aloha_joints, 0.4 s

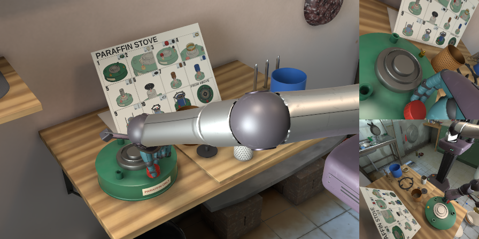R joints -77 84 -56 68 27 45 79, 541 367 86, 1 0 -100, 80 -61 1, 25, tips 5 22 123, 25 60 126, 8 64 126, -10 43 56, -22 42 51. Torso joints 805. Base. Camera -318 747 868, 73 -40 -56, -51 -86 -4
[-1.338, 1.462, -0.984, 1.189, 0.472, 0.790, 1.386, 0.26, 0.005, 0.022, 0.123, 0.025, 0.060, 0.126, 0.008, 0.064, 0.126, -0.010, 0.043, 0.056, -0.022, 0.042, 0.051, 0.805, 0.000, 0.000, 0.000]

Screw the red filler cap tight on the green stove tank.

[-1.338, 1.462, -0.984, 1.188, 0.472, 0.793, 1.386, 0.11, 0.019, 0.059, 0.110, 0.021, 0.044, 0.118, 0.005, 0.041, 0.113, -0.010, 0.043, 0.056, -0.021, 0.042, 0.051, 0.805, 0.000, 0.000, 0.001]
